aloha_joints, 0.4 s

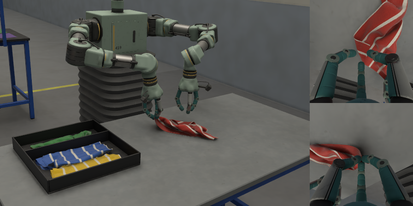R joints 86 32 -97 101 -119 84 43, 506 -100 63, 5 17 -98, -100 -3 -6, 3, tips 0 -9 146, 8 5 146, -9 5 147. L joints 92 15 -104 81 -113 92 5, 548 48 79, 0 0 -100, 85 -53 0, 30, tips 0 24 147, 20 -11 147, -20 -12 147. Torso joints 395. Base. Camera 1668 -1005 655, -74 58 -34, 60 80 4
[1.611, 0.259, -1.812, 1.409, -1.979, 1.614, 0.095, 0.21, 0.000, 0.024, 0.147, 0.020, -0.011, 0.147, -0.020, -0.012, 0.147, 1.500, 0.564, -1.698, 1.765, -2.078, 1.466, 0.748, 0.02, 0.000, -0.009, 0.146, 0.008, 0.005, 0.146, -0.009, 0.005, 0.147, 0.395, 0.000, 0.000, 0.000]

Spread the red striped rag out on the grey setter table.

[1.593, 0.240, -1.822, 1.385, -1.970, 1.584, -0.023, 0.22, 0.000, 0.024, 0.147, 0.019, -0.012, 0.147, -0.020, -0.012, 0.147, 1.484, 0.581, -1.681, 1.773, -2.074, 1.445, 0.761, 0.21, 0.000, 0.017, 0.130, -0.024, -0.014, 0.120, 0.023, -0.013, 0.120, 0.395, 0.000, 0.000, 0.000]
